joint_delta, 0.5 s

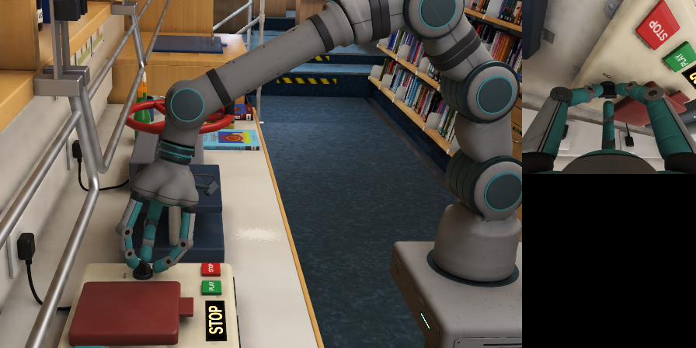R joints -7 15 14 90 15 46 -99, 643 63 102, 25 22 -94, -15 97 19, 28, tips 0 -23 178, 21 11 179, -22 11 179. Camera 556 1135 663, -9 -93 -35, -100 8 4

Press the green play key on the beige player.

R498493498503498507505506t500496501i502503500m498502500
